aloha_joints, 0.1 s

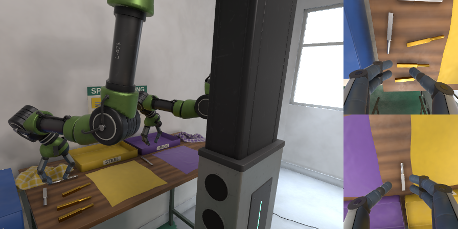R joints -20 5 90 -38 -108 -74, 467 -149 975, 1 0 -100, 7 100 0, 34, tips 0 -26 146, 12 25 147, -12 25 147. L joints 26 2 89 35 -112 62, 424 323 949, 0 0 -100, -15 -99 0, 33, tips 0 26 145, 12 -25 146, -12 -25 146. Torso joints 839. Base. Camera -350 498 1344, 70 -68 -21, -69 -72 4
[0.452, 0.028, 1.556, 0.604, -1.953, 1.087, 0.26, 0.000, 0.026, 0.145, 0.012, -0.025, 0.146, -0.012, -0.025, 0.146, -0.350, 0.082, 1.567, -0.666, -1.886, -1.284, 0.27, 0.000, -0.026, 0.146, 0.012, 0.025, 0.147, -0.012, 0.025, 0.147, 0.839, 0.000, 0.000, 0.000]

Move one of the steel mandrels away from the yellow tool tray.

[0.452, 0.029, 1.555, 0.604, -1.953, 1.087, 0.26, 0.000, 0.026, 0.145, 0.012, -0.025, 0.147, -0.012, -0.025, 0.147, -0.355, 0.035, 1.619, -0.666, -1.893, -1.289, 0.27, 0.000, -0.027, 0.146, 0.012, 0.025, 0.147, -0.012, 0.025, 0.147, 0.839, 0.012, 0.006, -0.006]
